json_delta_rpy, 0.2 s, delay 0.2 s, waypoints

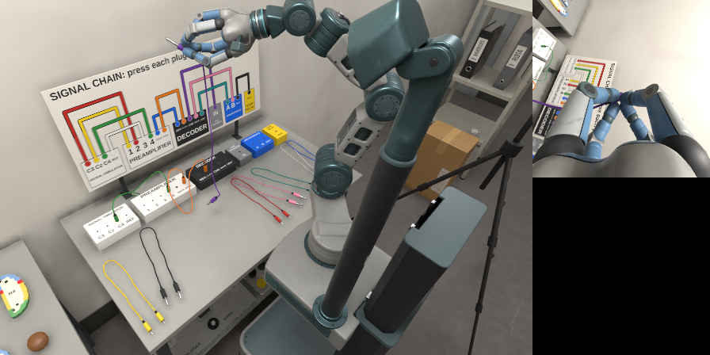R 482 144 642, 71 63 -32, 63 -37 68, 7, tips 0 -17 155, 9 0 152, 0 9 152, -17 0 156. Base. Camera -173 575 965, 48 -54 -70, -71 -70 6

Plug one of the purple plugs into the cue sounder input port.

{"arm": {"position": {"x": -21.8, "y": 16.8, "z": -74.1}, "rotation": {"roll": -14.9, "pitch": 5.7, "yaw": 5.3}, "grip": 0.00, "thumb": {"thumb_x": 0.0, "thumb_y": 14.3, "thumb_z": -7.6}, "index": {"index_x": -14.4, "index_y": 0.0, "index_z": -9.6}, "middle": {"middle_x": 0.0, "middle_y": -14.4, "middle_z": -9.6}, "ring": {"ring_x": 22.6, "ring_y": 0.0, "ring_z": -13.8}}}
